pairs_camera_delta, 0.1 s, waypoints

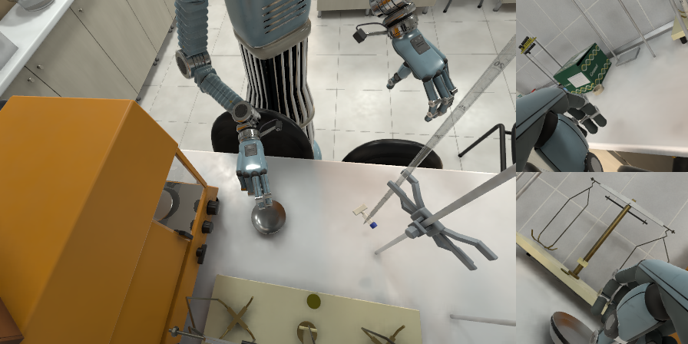R 19 68 720, 19 82 54, 2 54 -84, 44, tips 15 57 129, 25 118 127, 6 117 127, -9 62 67, -21 60 60. L 395 -189 660, 14 44 89, -53 -72 45, 108, tips 16 -23 126, 25 -155 127, 7 -155 127, -11 -156 122, -28 -156 103. Camera 1651, -14 -44 -89

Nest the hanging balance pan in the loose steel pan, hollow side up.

R: position x=+0 y=+2 z=-12 grip=-4 thumb thumb_x=+1 thumb_y=+4 thumb_z=-2 index index_x=+0 index_y=+1 index_z=+0 middle middle_x=+0 middle_y=+0 middle_z=+0 ring ring_x=-1 ring_y=-1 ring_z=+3 little little_x=+1 little_y=+0 little_z=+2 | L: position x=+0 y=+0 z=+0
